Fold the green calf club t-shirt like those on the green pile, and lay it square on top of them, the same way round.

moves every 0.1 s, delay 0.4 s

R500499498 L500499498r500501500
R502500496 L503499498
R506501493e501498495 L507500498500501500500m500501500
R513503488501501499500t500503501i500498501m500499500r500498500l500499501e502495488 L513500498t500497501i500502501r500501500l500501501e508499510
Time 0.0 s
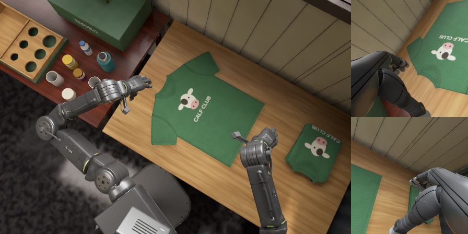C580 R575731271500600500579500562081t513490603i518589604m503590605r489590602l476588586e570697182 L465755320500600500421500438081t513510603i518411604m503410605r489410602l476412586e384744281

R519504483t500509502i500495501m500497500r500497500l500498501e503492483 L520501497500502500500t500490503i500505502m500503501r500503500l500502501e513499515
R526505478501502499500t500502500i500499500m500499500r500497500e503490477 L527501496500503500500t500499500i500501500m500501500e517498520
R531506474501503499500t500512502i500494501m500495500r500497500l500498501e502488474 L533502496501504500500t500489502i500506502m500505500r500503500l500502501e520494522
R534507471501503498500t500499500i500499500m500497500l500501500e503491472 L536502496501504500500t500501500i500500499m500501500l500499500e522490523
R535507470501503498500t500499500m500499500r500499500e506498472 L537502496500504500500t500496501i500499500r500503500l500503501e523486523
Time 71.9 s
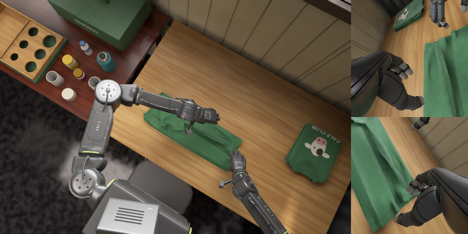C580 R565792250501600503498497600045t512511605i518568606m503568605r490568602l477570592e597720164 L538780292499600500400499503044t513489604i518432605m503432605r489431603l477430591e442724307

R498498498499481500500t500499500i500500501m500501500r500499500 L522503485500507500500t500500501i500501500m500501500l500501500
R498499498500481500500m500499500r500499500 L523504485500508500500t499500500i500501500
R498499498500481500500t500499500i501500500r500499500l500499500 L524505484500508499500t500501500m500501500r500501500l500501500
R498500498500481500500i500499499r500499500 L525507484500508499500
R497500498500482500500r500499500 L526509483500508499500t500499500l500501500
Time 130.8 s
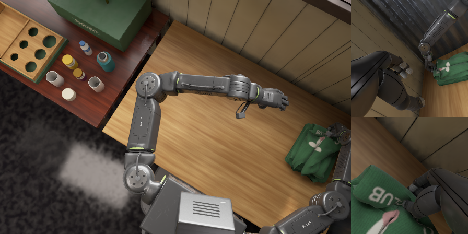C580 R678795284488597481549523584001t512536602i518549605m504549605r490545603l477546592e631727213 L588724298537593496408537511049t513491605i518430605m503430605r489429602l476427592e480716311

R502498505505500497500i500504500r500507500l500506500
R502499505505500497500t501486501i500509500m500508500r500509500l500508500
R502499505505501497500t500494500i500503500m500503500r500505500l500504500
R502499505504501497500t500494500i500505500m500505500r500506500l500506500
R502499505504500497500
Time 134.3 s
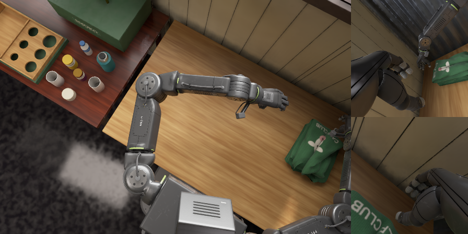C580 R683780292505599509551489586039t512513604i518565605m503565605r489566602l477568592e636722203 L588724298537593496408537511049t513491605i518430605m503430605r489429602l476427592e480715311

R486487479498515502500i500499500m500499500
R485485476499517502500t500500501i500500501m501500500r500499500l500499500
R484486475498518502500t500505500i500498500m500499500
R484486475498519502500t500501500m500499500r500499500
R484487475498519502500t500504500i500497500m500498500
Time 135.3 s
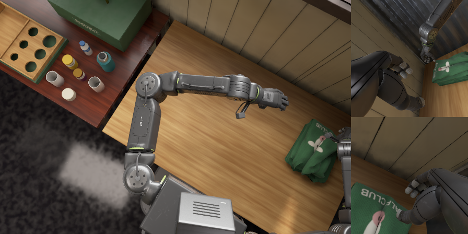C580 R674772276505600504582494557034t513517605i517563605m504564605r490564602l476566592e639715188 L588724298537593496408537511049t513491605i518430605m503430605r489429602l476427592e480715311

R484498478499520502500t500504500i500498500m500499500r500499500
R484499479499520502500t500501500m500498500r500498500l500498500
R483500480499520501500t500505499i500497500l500499500e501496500
R482500481499519501500t500501500i500499500m500498500r500498500l500499500e501492502
R481500482499519501500t500504500i500498500r500499500l500499500e500481506 Le501501500
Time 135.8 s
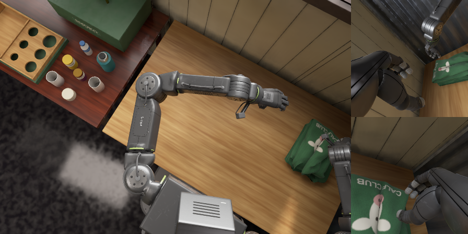C580 R669770268503600502593496535031t513518604i518561605m503562605r490562602l477564592e639714183 L588724298537593496408537511049t513491605i518430605m503430605r489429602l476427592e480715311

R481501483499519502500t500500501i500499500m500498500r500499500l500498500e499471510
R481501483499519502500t500503500i500497500m500499500r500499500e497462515
R481501482499520502500t500499500i500499500m500498500r500498500l500498500e495460519
R481501482499520501500m500499500e494464519
R482501483498520501500t500499500m500499500e493467521
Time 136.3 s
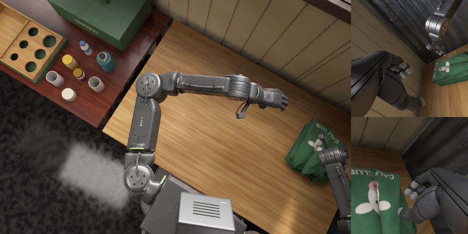C580 R661771259502600502600498506025t513521605i518558605m504559605r490560602l477561592e639709183 L588724298537593496408537511049t513491605i518430605m503430605r489429602l476427592e480716311

R483502485498518501500m500499500r500499500l500499500e493473520
R485502487499516501500m500501500e493477519
R488502489499513501500t500505499i500498500m500499500e494484516
R490502492499510500500t500501500i500499500e495489514
R494501495499506500500t500504500i500498500
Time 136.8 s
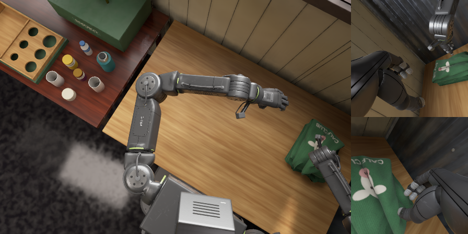C580 R654772253501600501598499481024t513521604i518557605m504557605r490558602l477560592e637695189 L588724298537593496408537511049t513491605i518430605m503430605r489429602l476427592e480716311

Rt500498500i500501500
hold
Rt500498500i500501500
hold
hold
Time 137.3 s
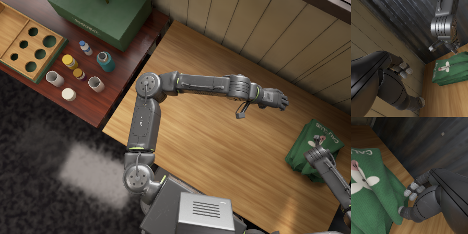C580 R651773250500600500595500468020t513523604i518556605m504556605r490557602l477559592e635690193 L588724298537593496408537511049t513491605i518430605m503430605r489429602l476427592e480716311

R499502501500501500500
R499505503
R500510506500503500500
R501514508500503500500
R501519509500504500500
R501522509500505500500
R501524508500506500500
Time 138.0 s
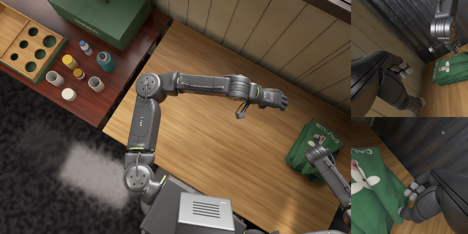C580 R651775251500600500594500467022t513522604i518557605m504556605r490557602l477559592e635691195 L588724298537593496408537511049t513491605i518430605m503430605r489429602l476427592e480716311

R501524506501505500500
R500525503501504500500e498513517
R499525500
R499524500
R499521499
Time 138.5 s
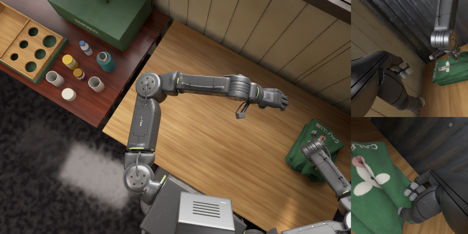C580 R652784255500600500592500460022t513522604i518557605m504556605r490557602l477559592e635696203 L588724298537593496408537511049t513491605i518430605m503430605r489429602l476427592e480716311

R499517499
R499512499
R499507499
hold
hold
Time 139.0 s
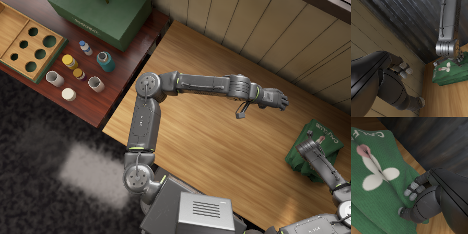C580 R652794256500600500591500458022t513522604i518557605m504556605r490557602l477559592e634701207 L588724298537593496408537511049t513491605i518430605m503430605r489429602l476427592e480716311

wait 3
Rm500501500
hold
Ri500500501
Rt500497501i500503501m499504501r500503500l500502500
R500500499t500497500
R501499498t500496500i500506500m499506501r500504500l500504500
R503500498t500496500i500507500m500506500r500503500l500504500
R503500497t500497500
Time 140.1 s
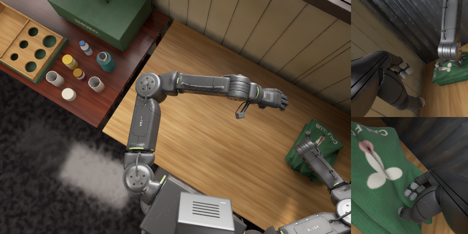C580 R652795256500600500591500458024t513521605i518557606m503558605r490559602l477560592e634702208 L587724298537593496408537511049t513491605i518430605m503430605r489429602l476427592e480716311

R503501497t500496500i500508500m500507500r500504500l500504500
R503500497i500507500m500506500
R503500497t500494500i500510499m501508500r500505500l500505500
R504501497t500496500
R504501497t500494500i501510499m501508500r500505500l500504500
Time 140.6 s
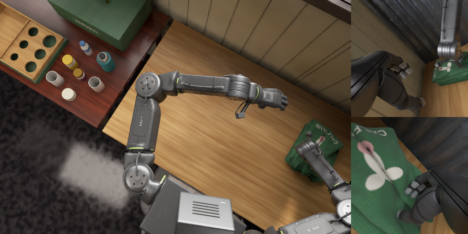C580 R653795255500600500591500458036t512516604i517564605m503565605r490564602l477566592e635702207 L587724298537593496408537511049t513491605i518430605m503430605r489429602l476427592e480716311

R503501497r500504500l500504500
R503500497t500494500i501509500m500508500r500506500l501503500
R503500497l500504499
R503500498t500494500i500507500m499507500r500505500l500504499
R503501498t500495500i500505500m499506500r500504500l500505499
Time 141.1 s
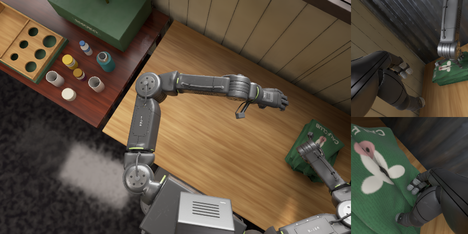C580 R655795254500600500591500458051t512510604i518574604m504573605r490570602l476572592e635703206 L587724298537593496408537511049t513491605i518430605m503430605r489429602l476427592e480716311

R503501498t500494500i500505500m500507500r500505500l500505498
R503500498t500495500i500504500m500506500r500505500l500504498
R503500497t501494500i500504500m500506500r500505500l500504498
R503500497t501492499i500504499m500506499r500505500l500506498
Rt501492499i500504499m500506499r500504500
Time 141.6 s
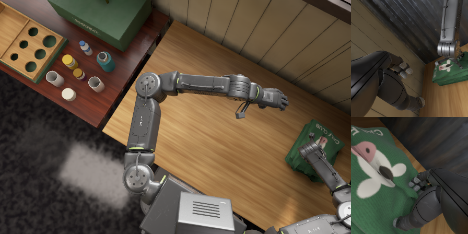C580 R656796254500600500591500458067t512503605i518583605m503581605r490577602l477578591e635703205 L587724298537593496408537511049t513491605i518430605m503430605r489429602l476427592e480716311

R502500498t500491498i500505499m500507499r500505500l499506497
R503500498t500493498
R503500498t500495498m500505500r500504500l500503498
R503500498t500495498i500502499m500504500r500504500l500503498
R502500498t500499500l500502499
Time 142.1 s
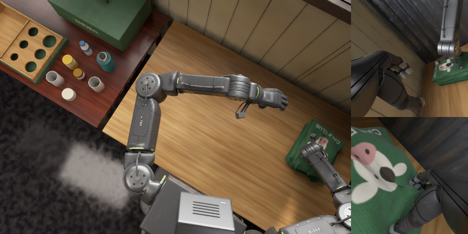C580 R658796253500600500591500458081t513492604i518589604m503589604r489585602l477584588e635703205 L588724298537593496408537511049t513491605i518430605m503430605r489429602l476427592e480716311

R501500498t500502501i500501499m500502500r500501500l500500501
Rm500501500l500499501
Ri500501499m500500501l500501500
Rm499500501
Rm499499501
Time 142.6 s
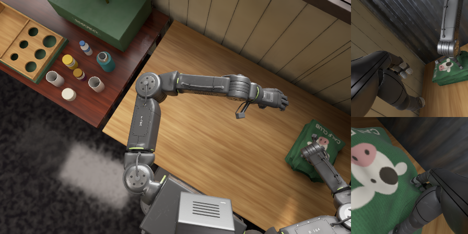C580 R659796252500600500591500458081t513487602i518590604m504593604r489590602l476588586e636703204 L587724298537593496408537511049t513491605i518430605m503430605r489429602l476427592e480716311

hold
Rm500499500
R499500499500500500500
Ri500504498
Rm500499499
hold
hold
Rm499499500
hold
hold
Ri501504498m500499501
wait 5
Ri500504498
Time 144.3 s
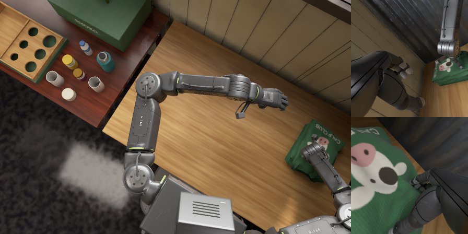C580 R659796252500600500591500458081t513489603i518590604m503590606r489590602l477587586e636704204 L588724298537593496408537511049t513491605i518430605m503430605r489429602l476427592e480716311

hold
hold
hold
Rm501499500
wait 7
Rm499500500
hold
hold
hold
Rm500500501
hold
hold
R500496499i500503498
R499491499500499500500i500502499
R499483499500497500500
R498476498500495500500t500503501i500498500m500497499r500498500l500499501
R497469496500492500500r500497500
R495466494500489500500t500503501m500500499r500499500
R494466490500486500500t500505501i500498500m500497500r500496500l500497502
R492467486500484500500t500507502i500501500m500499501r500494500l500496502
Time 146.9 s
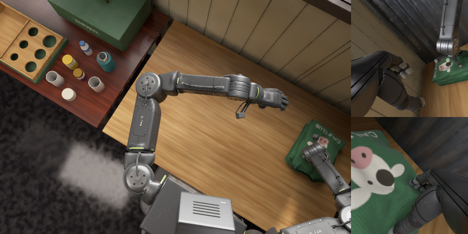C580 R659792252500600500592500461081t513490603i517587605m503589606r489589602l477587586e636701201 L588724298537593496408537511049t513491605i518430605m503430605r489429602l476427592e480716311

R491469482500483500500t500513502i500499500m500497500
R489471479500483500500t500505500i500500499m500495500
R489473479500483500500i500494499m500490500r500495500l500499501
R489476479500483500500t499499499i500498499m500495500r500495500
R490478482500482500500t499502500i500497500m500495500r500495500l500494503e497516453
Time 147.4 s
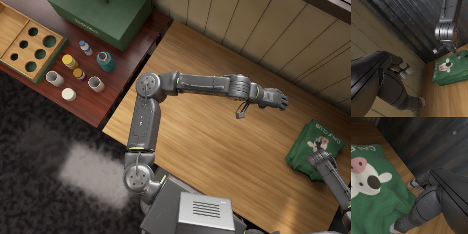C580 R657778248500600500598500480073t513499605i517583606m503585606r490582602l477582589e637695187 L588724298537593496408537511049t513491605i518430605m503430605r489429602l476427592e480716311

R491480484499482500500t500504500i500496500m500495500r500495500l500495502e496524455
R493482485499482500500r500495500l500496502e494527458
R495483486500483500500t500503500i500496500m500495500r500495500l500495501e493531460
R497485487500484500500t500503500i501496500m500495500r500495500l500494501e491528465
R498487488500485500500t500504500i501496500m500495500r500495500l500496500e491524470
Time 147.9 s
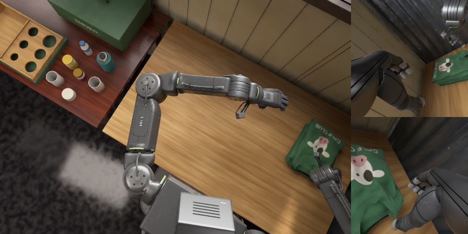C580 R654768240500600500600500505061t512503605i517577606m503576605r490576602l477577591e637699166 L588724298537593496408537511049t513491605i518430605m503430605r489429602l476427592e480716311

R499490490500487500500i500496500m500495500r500495500l500500499
R499493493500490500500t500503500i500496500l500502498
R499496495500494500500t500503500i500495500
Rt500504500
Rt500502500i500499500m500498500l499498499
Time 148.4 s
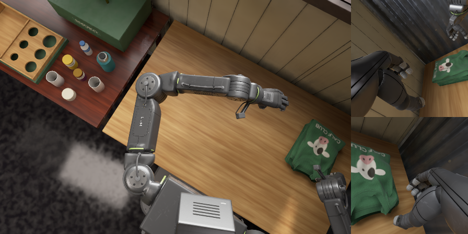C580 R653763235500600500596500528049t513508605i518570606m503568606r490568602l478568593e633710152 L588724298537593496408537511049t513491605i518430605m503430605r489429602l476427592e480716311

Rt500508499i500496499m500497499
Rt500502500i500499500m500500499
Ri500501500m500501500
hold
Rt516505500i500512500m500505502r500501500
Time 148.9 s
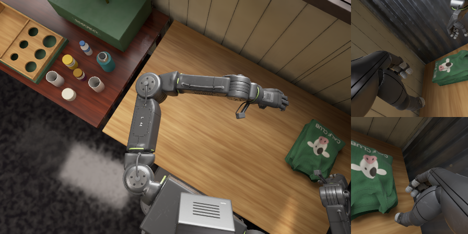C580 R653762234500600500594500533037t513514604i518564605m503564605r490566602l477568591e632712149 L588724298537593496408537511049t513491605i518430605m503430605r489429602l476427592e480716311

Rt537524493i502526496m500523502r499512501l499504500
Rt544543479i503543485m500541496r498532496l496514497
Rt528556466i504540479m500551483r496546486l493523490
Rt498553463i503528481m500539480r497539482l492525486
Rt487534476r498520487l494520486
Rt488515489i501505495m500508492r499508493l497512490
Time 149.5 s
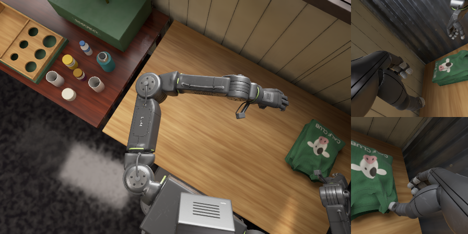C580 R653762234500600500594500533044t548534599i519592601m503589607r489580603l475573591e632712149 L588724298537593496408537511049t513491605i518430605m503430605r489429602l476427592e480716311

Rt495504497i500502497r499505495l499506494
R499499500500499500500t496502500i500500499r500504496l499503496
R500502501500498499500
R501505502501496498500i500499500
R504510504502493496500t499500500i500499500
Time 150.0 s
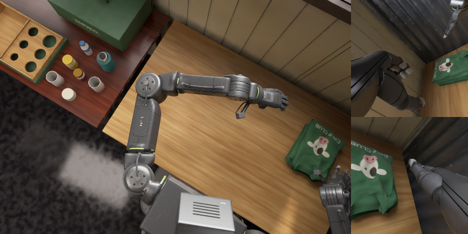C580 R653762234500600500594500533025t548586563i522620582m503628586r485621583l467602573e632712149 L588724298537593496408537511049t513491605i518430605m503430605r489429602l476427592e480716311

R506514506504490495500i500503497
R508519508505487494500
R509523509505486493500
R509525510505485492500i500500499
R509526510505484492500i500500499
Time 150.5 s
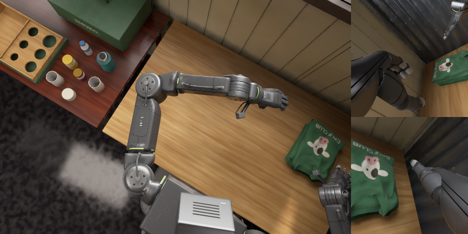C580 R654765235503600502592496540023t546587563i522617586m503629586r485622582l466603571e632713149 L588724298537593496408537511049t513491605i518430605m503430605r489429602l476427592e480716311

R508526510506484492500
R508526510506484492500i500499500
R507526510506484492500i501503497
R507527510506484492500e504500511
R507527511506485493500
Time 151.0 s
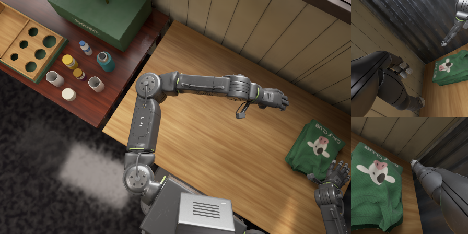C580 R659776240513598512579483559024t546587563i522618585m503629586r485622582l466603571e632715148 L588724298537593496408537511049t513491605i518430605m503430605r489429602l476427592e480716311

R507528511506485493500i500500499
R507527512505486494500i500500499
R507528513505487495500
R505528512506488496500i500502497
R504529509505489497500
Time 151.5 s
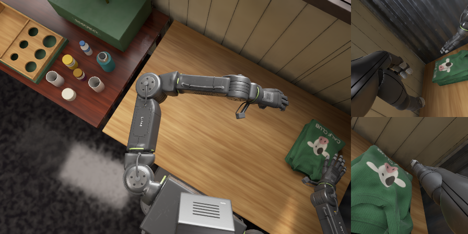C580 R663786245519596522564471571024t546587563i523619583m503629586r485622582l466603571e634714153 L588724298537593496408537511049t513491605i518430605m503430605r489429602l476427592e480716311

R501528505504491498500
R500525502e500520508
R499520500e498522502
R499514498e498516500
R499507498
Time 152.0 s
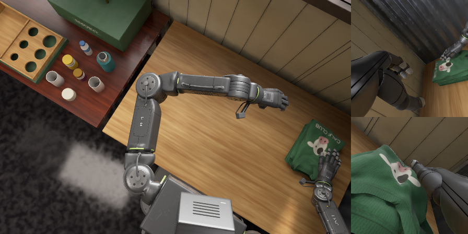C580 R666800250520592533548462579024t546587563i522618585m503629586r485622582l466603571e637717162 L588724298537593496408537511049t513491605i518430605m503430605r489429602l476427592e480716311

hold
R499500500
hold
hold
hold
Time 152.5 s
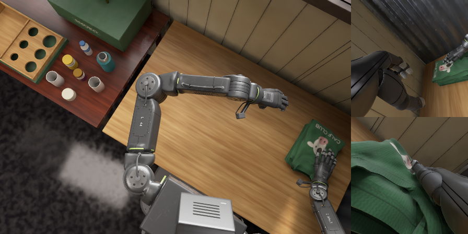C580 R666804250520592533547461579024t546587563i522618585m503629586r485622582l466603571e636722162 L588724298537593496408537511049t513491605i518430605m503430605r489429602l476427592e480716311

Ri500499500
Ri500502497
R500500499
R501501498i501504495
R502502497
R503502497
R503502497i500499500
R503502497
R503502498i500502497
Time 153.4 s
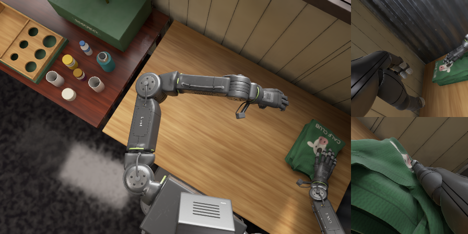C580 R667805250520592533547461579024t546587563i522618584m503629586r486622582l466603571e636723163 L588724298537593496408537511049t513491605i518430605m503430605r489429602l476427592e480716311

R503503498i500504494
R503503497i500505493
R503504497i500504494
Ri500501497
Ri500501497
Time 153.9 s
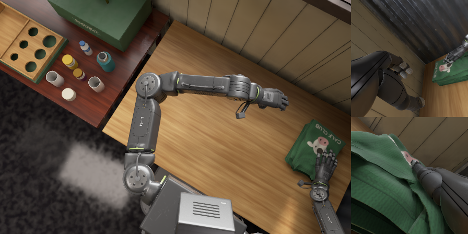C580 R668806249520592533547461579024t546587563i522618585m503629586r486622582l466603571e636723163 L588724298537593496408537511049t513491605i518430605m503430605r489429602l476427592e480716311

R500500499i500501496
Rr499499500
Ri500502494
Ri500501498
Ri500499502
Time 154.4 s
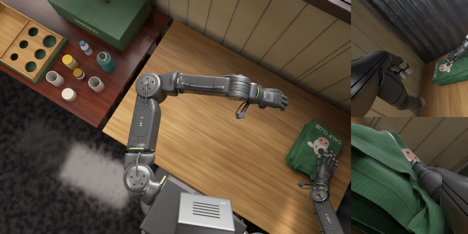C580 R669807248520592534547461579025t546587563i523621582m503629585r486622582l466603571e636724163 L588724298537593496408537511049t513491605i518430605m503430605r489429602l476427592e480716311

hold
Ri500498504m501500500
hold
hold
Ri500500501
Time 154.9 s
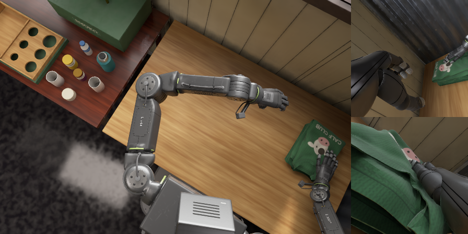C580 R669807248520592533547461579025t546587563i523621580m503629585r485621581l466603571e636724163 L588724298537593496408537511049t513491605i518430605m503430605r489429602l476427592e480716311

Rr500500501
R499500499
R500501499m499500500
R500503499i499500500
R501503499
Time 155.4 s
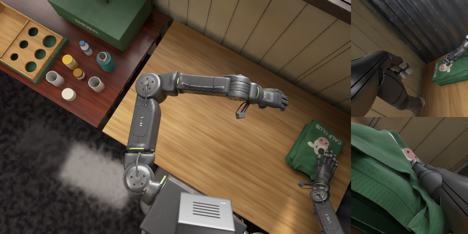C580 R669807248520592533547461579025t546587563i523621581m504629585r485622581l466603571e636724163 L588724298537593496408537511049t513491605i518430605m503430605r489429602l476427592e480716311

R500503498i500500499m500499501
hold
R500501499i500499501
R500500499500500500500
Ri500498502
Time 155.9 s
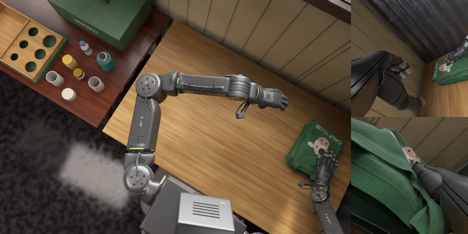C580 R670808248520592534547461579026t546587563i522621580m504629585r485622582l466603571e636725163 L588724298537593496408537511049t513491605i518430605m503430605r489429602l476427592e480716311

Ri500498502m499499502r499499501
R499500500t501501499
Ri499498502
Rm500499501r499499501
Rt499500500m499500500
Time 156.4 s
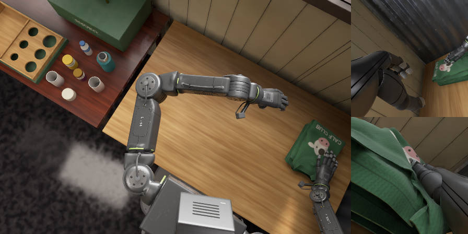C580 R670809248520592534547461579026t546587563i523621581m504630585r485622582l466603571e636725163 L588724298537593496408537511049t513491605i518430605m503430605r489429602l476427592e480716311

Rm500499500
Ri500499502m500499501r500499501
Rm500498501
R499497499
R499492499m500498502
R498486499r500499501
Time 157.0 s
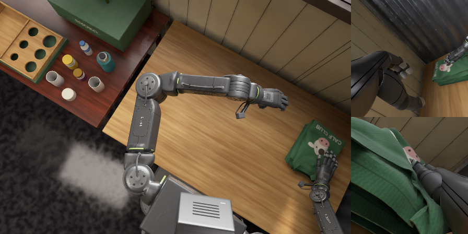C580 R670809248520592534547461579025t546587562i522620581m504629585r485622582l466603571e636725163 L588724298537593496408537511049t513491605i518430605m503430605r489429602l476427592e480716311

R497480499
R496478498i499500500m500501500
R494478497499500500500i500501499m500501499r500501499
R490481492
R486483487498500501500m500501498
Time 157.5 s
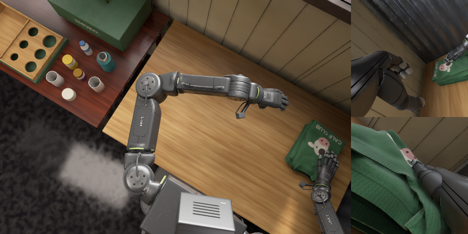C580 R670805247520592534547461579023t546587562i522619583m504627587r485621583l466603571e636723161 L588724298537593496408537511049t513491605i518430605m503430605r489429602l476427592e480716311

R481487481498500502500m500502497
R479489477497500502500m500502497
R478493475m500502497
R478495475498500502500
R479498476498500502500
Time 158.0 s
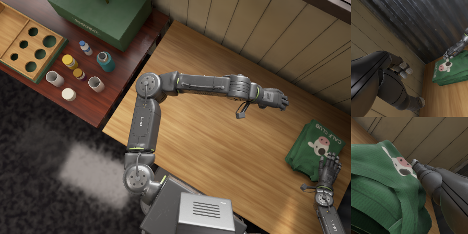C580 R666798243519593532548463580024t546587562i522620582m504627588r485622582l466603571e634719154 L588724298537593496408537511049t513491605i518430605m503430605r489429602l476427592e480716311

R480499477
R481499478498499501500
R483499480498500501500
R486499484498500501500
R489500488
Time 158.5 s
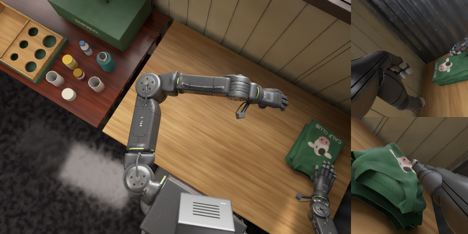C580 R657796232517594528548467581023t546587562i522620582m504627589r485622582l466603571e629716144 L588724298537593496408537511049t513491605i518430605m503430605r489429602l476427592e480716311

R493500492
hold
R498499498
hold
hold
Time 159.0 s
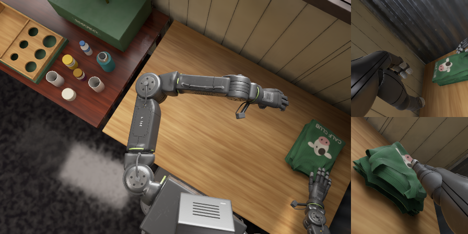C580 R652796227516595527549469582023t546587562i522620582m504627589r485622582l466603571e626714139 L588724298537593496408537511049t513491605i518430605m503430605r489429602l476427592e480716311

R499500499
R498502498
R498503498
R498505497
R498506497
R498508496
R498508496
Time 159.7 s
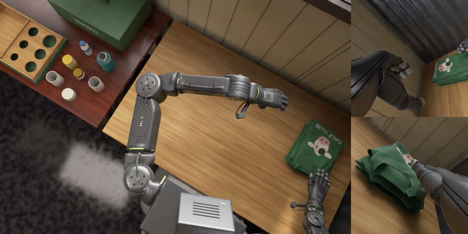C580 R652797226516595527549469582024t546587562i522620582m504627589r485622582l466603571e626714139 L588724298537593496408537511049t513491605i518430605m503430605r489429602l476427592e480716311

R499508496
R499509496
R500509496
R500509497
R500509497
